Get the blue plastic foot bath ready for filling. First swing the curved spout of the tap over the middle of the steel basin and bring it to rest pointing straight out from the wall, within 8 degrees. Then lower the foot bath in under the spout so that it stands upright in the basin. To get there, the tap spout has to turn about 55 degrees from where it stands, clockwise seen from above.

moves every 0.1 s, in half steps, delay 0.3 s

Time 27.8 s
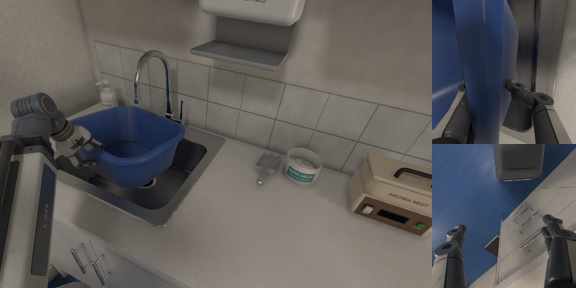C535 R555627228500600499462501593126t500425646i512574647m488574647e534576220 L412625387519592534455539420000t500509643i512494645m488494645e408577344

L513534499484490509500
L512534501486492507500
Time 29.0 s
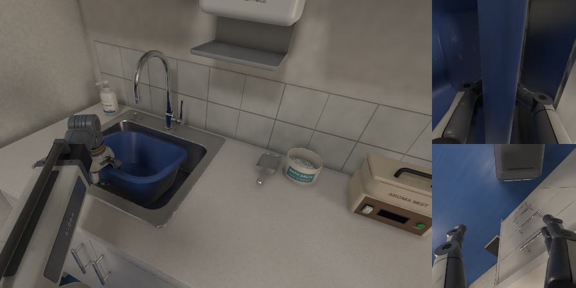C535 R555627228500600499462501593126t500425646i512574647m488574647e534576220 L417650389505599510461511409000t500507643i512493645m488493645e419593358

L502524502
L502522502
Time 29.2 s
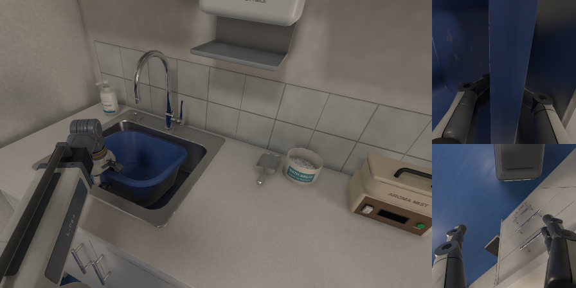C535 R555627228500600499462501593126t500425646i512574647m488574647e534576220 L417653389505599510461512409000t500507643i512493645m488493645e419595358

L502522502
L502518502
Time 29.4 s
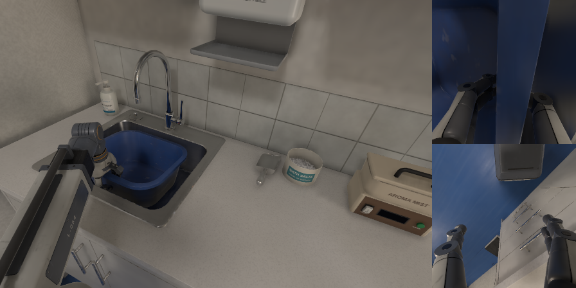C535 R555627228500600499462501593126t500425646i512574647m488574647e534576220 L418656390505599511461512409000t500507643i512493645m488493645e419598359

L502514500
L500510500
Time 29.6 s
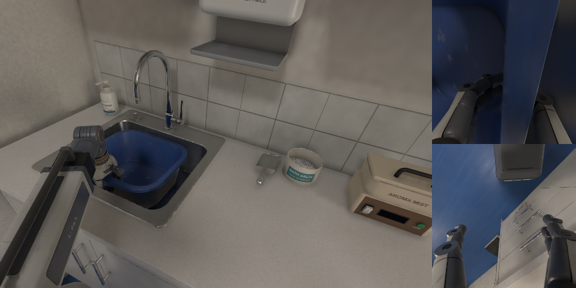C535 R555627228500600499462501593126t500425646i512574647m488574647e534576220 L418659390505599511461512409000t500507643i512493645m488493645e419599359

L500504500
L500502500
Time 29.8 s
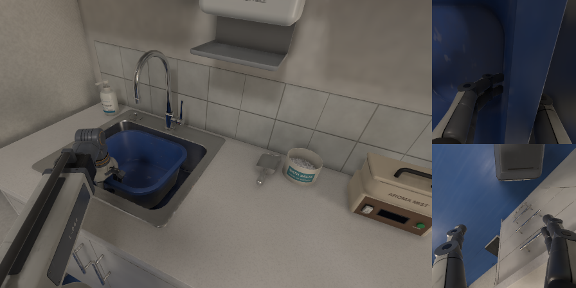C535 R555627228500600499462501593126t500425646i512574647m488574647e534576220 L418661390505599511461512409000t500508643i512493645m488493645e419601359

hold
Lt500478487m500513494
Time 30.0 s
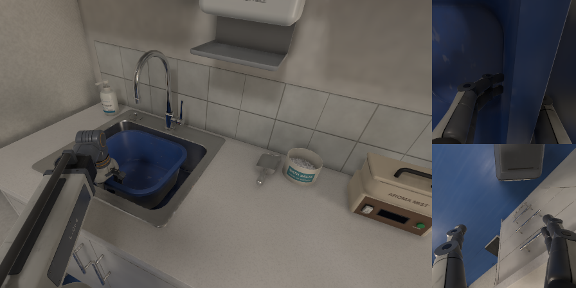C535 R555627228500600499462501593126t500425646i512574647m488574647e534576220 L418662390505599511461512409000t500508643i512493644m488494644e419602359

hold
L500504500495500503500t500483490i500510495m500510495
L498504500500500502500t500494497i500504498m500504498
L498502498506500499500t500501500i500499500m500499500
L498502498507500497500t500502500i500498500m500498500
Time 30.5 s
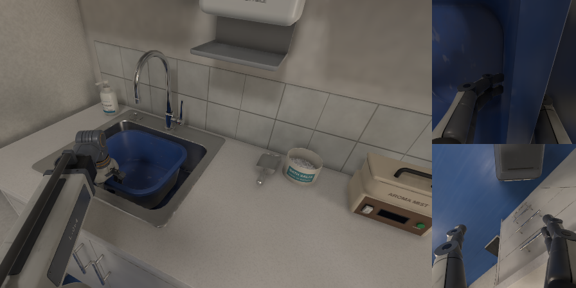C535 R555627228500600499462501593126t500425646i512574647m488574647e534576220 L418662390505599511461512409000t500507643i512493644m488493644e419602360

L498500498500500498500t500503500i500497500m500497500
L498496500494500501500t500504500i500497500m500497500
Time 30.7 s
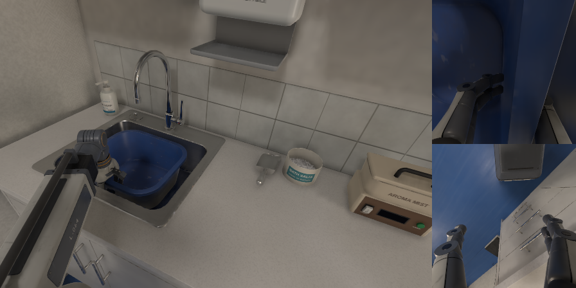C535 R555627228500600499462501593126t500425646i512574647m488574647e534576220 L418662390505599511461512409000t500508643i512493644m488493644e419603358

L498492498489500506500t500514501i500486501m500486501
L498488498482500508500t500522502i500478502m500478502
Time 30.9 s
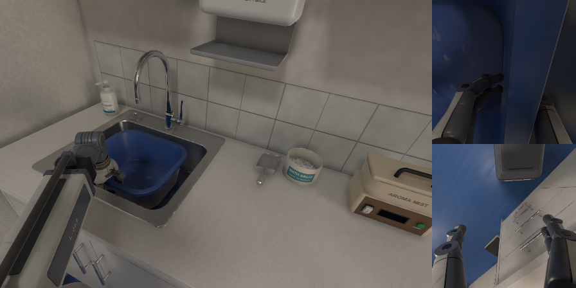C535 R555627228500600499462501593126t500425646i512574647m488574647e534576220 L418662390505599513461514409001t500509643i512491645m488491645e419603358

L499486496475500511500t500524502i500478502m500478502
L498482491471500512500t500523501i500485501m500485501
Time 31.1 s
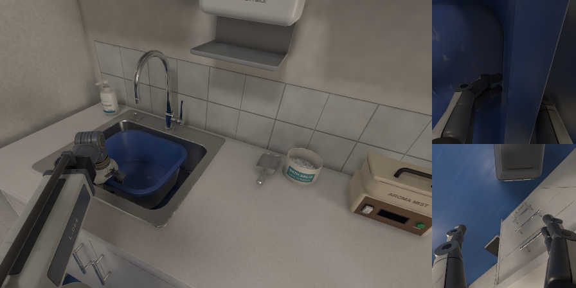C535 R555627228500600499462501593126t500425646i512574647m488574647e534576220 L418662390505599511461512409004t500511643i512490645m488490645e419603359

L496480489468500514500t500520499
L494476489471500512500t500516499
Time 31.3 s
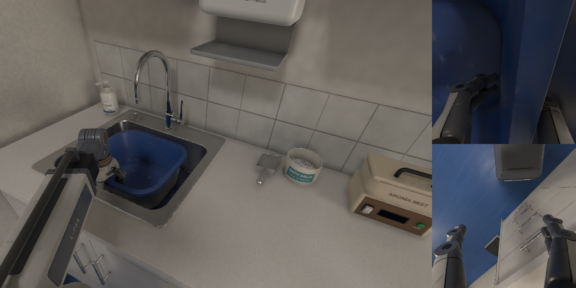C535 R555627228500600499462501593126t500425646i512574647m488574647e534576220 L418661390502600505461506408022t500519644i512480646m488480646e420602362

R498498498 L493474486477498512500t500512499m500498500
L495472487484500507500t500507499i500499500
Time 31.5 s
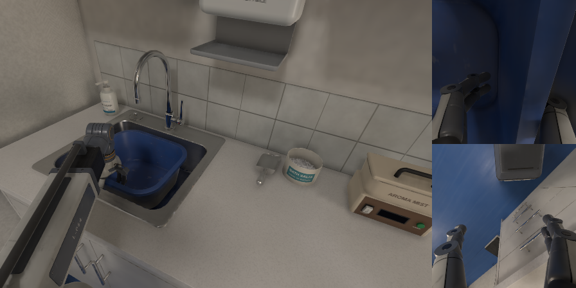C535 R555627228500600499462501593126t500425646i512574647m488574647e534576220 L418660390497600492461491408049t500533646i512467647m488467647e423600371

L496470489489500504500t500504499
L496468491t500502499
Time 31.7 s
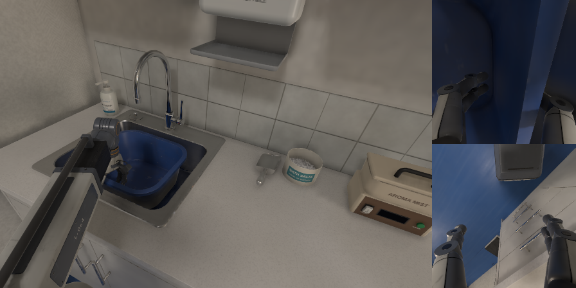C535 R555627228500600499462501593126t500425646i512574647m488574647e534576220 L417658389493598484461482410057t500540645i512466647m488466647e424600374

L496468491t500501500
L497466493t500500501
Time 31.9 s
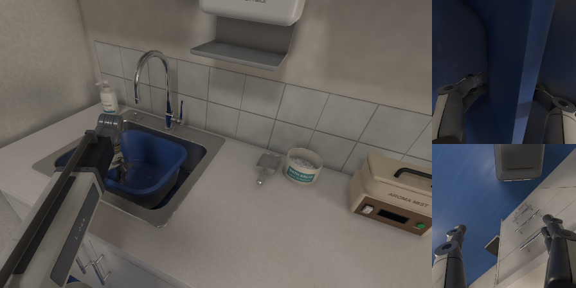C535 R555627228500600499462501593126t500425646i512574647m488574647e534576220 L417655388490597476462474411061t500543645i512465647m488465647e425597378

L497462493t500500501
L497458493504500499500t500499501
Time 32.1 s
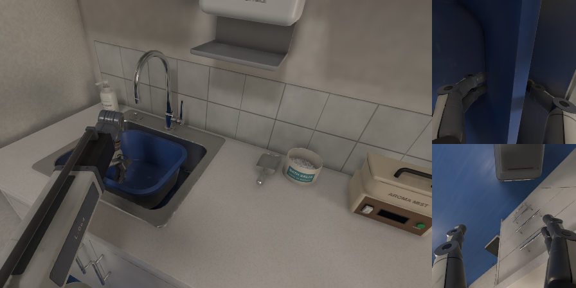C535 R555627228500600499462501593126t500425646i512574647m488574647e534576220 L417652388490596475462473411060t500542644i512465647m488465647e425595378

L497454493511500496500t500499501
L496450489516500493500t500499501
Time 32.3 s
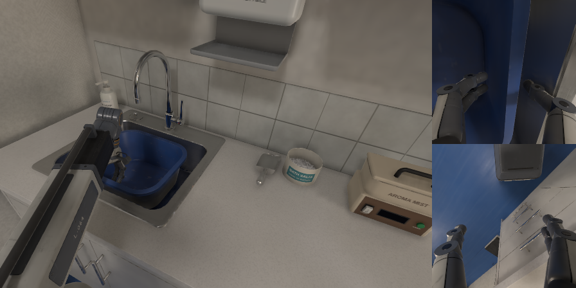C535 R555627228500600499462501593126t500425646i512574647m488574647e534576220 L417648387490596475462473411059t500541645i512465647m488465647e425592377

L495446487521500490500t500505500i500494500m500494500
L492440482522500490500t500516500i500486500m500486500
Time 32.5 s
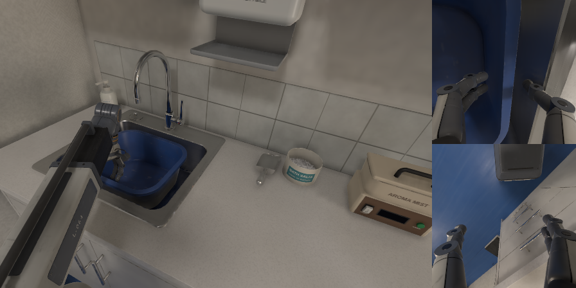C535 R555627228500600499462501593126t500425646i512574647m488574647e534576220 L416644387490597477462475411058t500540645i512465647m488465647e424588375

L490434478525500489500t500522499i500483500m500483500
L491428476527500487500t500513500
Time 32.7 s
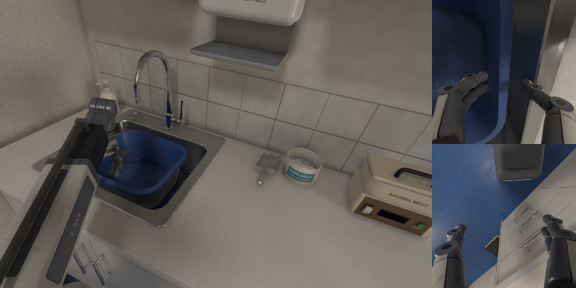C535 R555627228500600499462501593126t500425646i512574647m488574647e534576220 L416639386493598484461482409056t500537646i512465647m488465647e422583370

L489422475529500488500t500504500
L489420475532500486500t500498500
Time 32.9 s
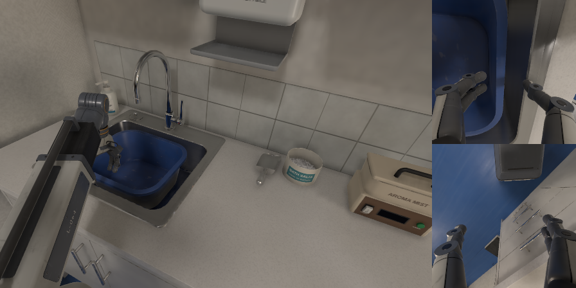C535 R555627228500600499462501593126t500425646i512574647m488574647e534576220 L415633384497600492461492408073t500547646i512457647m488457647e420577363

L491424476530500486500
L490430478527500487500
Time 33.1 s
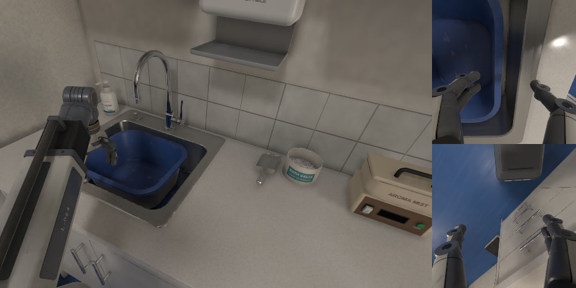C535 R555627228500600499462501593126t500425646i512574647m488574647e534576220 L415627383500600500461500408090t500556645i512450647m488449647e419574359

L492436482525500489500
L491446484522500490500
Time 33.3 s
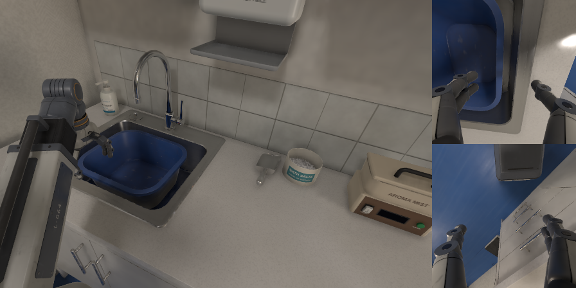C535 R555627228500600499462501593126t500425646i512574647m488574647e534576220 L414619380505599512461513409091t500556646i512448647m488447647e416569351

L495456487518500492500
L496470489513500495500
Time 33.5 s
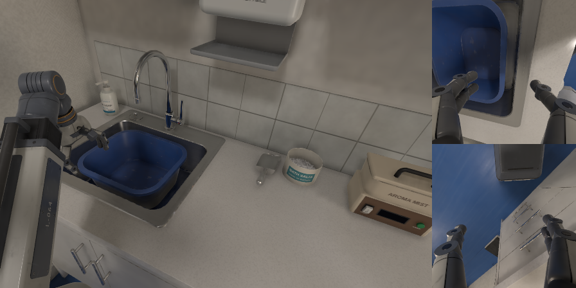C535 R555627228500600499462501593126t500425646i512574647m488574647e534576220 L413611378509597522462524411090t500554645i512447647m488447647e413564344

L497480493509500496500
L498488498
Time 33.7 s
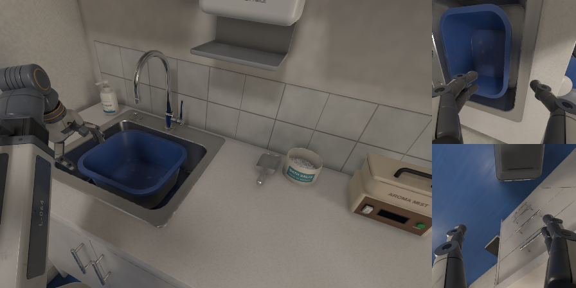C535 R555627228500600499462501593126t500425646i512574647m488574647e534576220 L412605377513595530463533413090t500554645i512447647m488447647e411561339

hold
hold
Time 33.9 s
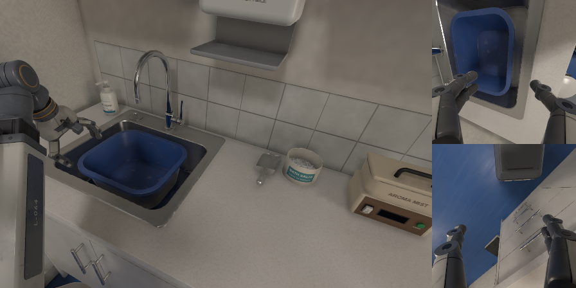C535 R555627228500600499462501593126t500425646i512574647m488574647e534576220 L412601376515592536464539415090t500554645i512447647m488447647e409559334

hold
hold
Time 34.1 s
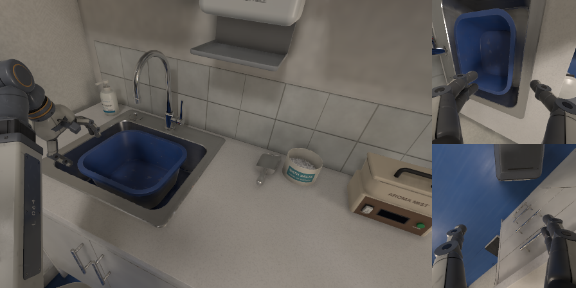C535 R555627228500600499462501593126t500425646i512574647m488574647e534576220 L411600376516592537464540416090t500554645i512447647m488447647e409559334

hold
hold
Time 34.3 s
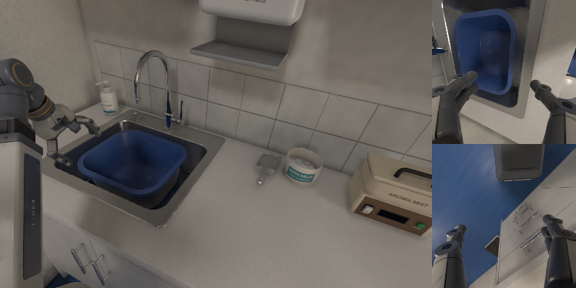C535 R555627228500600499462501593126t500425646i512574647m488574647e534576220 L411600376516592537464540416090t500554645i512447647m488447647e409559334

hold
hold
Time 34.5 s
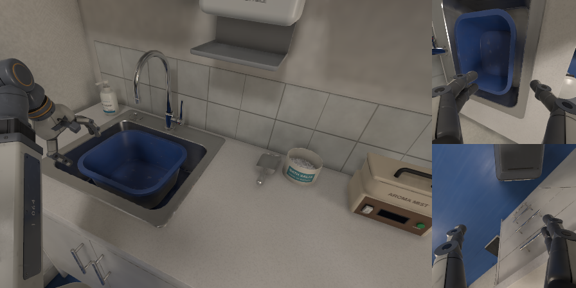C535 R555627228500600499462501593126t500425646i512574647m488574647e534576220 L411600376516592537464540416090t500554645i512447647m488447647e409559334

hold
hold
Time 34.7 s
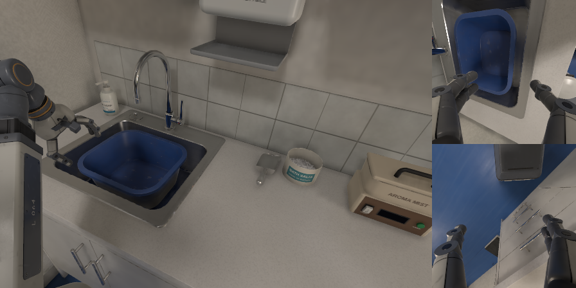C535 R555627228500600499462501593126t500425646i512574647m488574647e534576220 L411600376516592536464540416090t500554645i512447647m488447647e409559334

hold
hold
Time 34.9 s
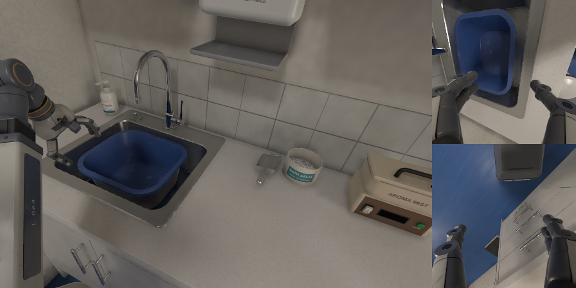C535 R555627228500600499462501593126t500425646i512574647m488574647e534576220 L411600376516592536464540416090t500554645i512447647m488447647e409559334

done
